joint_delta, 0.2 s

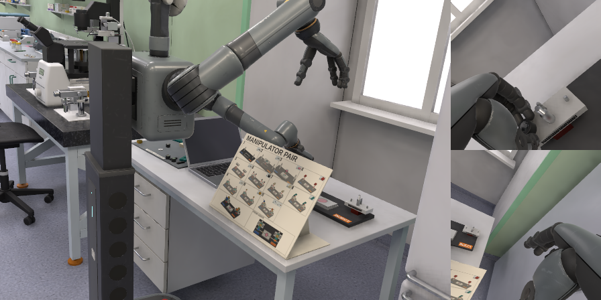R joints 109 141 -75 112 -73 89 -172, 337 -448 532, 0 1 -100, 98 -19 0, 96, tips 17 -13 122, 29 106 123, 6 107 125, -18 107 121. L joints 64 18 -83 67 32 -63 86, 668 -38 63, -1 0 -100, -99 -11 1, 19, tips 16 -28 123, 25 -62 123, 6 -64 123, -14 -43 56. Torso joints 677. Base. Camera -470 -1393 715, 47 83 -31, 88 -47 7

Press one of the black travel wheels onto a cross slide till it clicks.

Rt500500500i500500500m500500500r500500500 L500500500500500500499504t500501500i500498500m500499500r500500500 B500500500
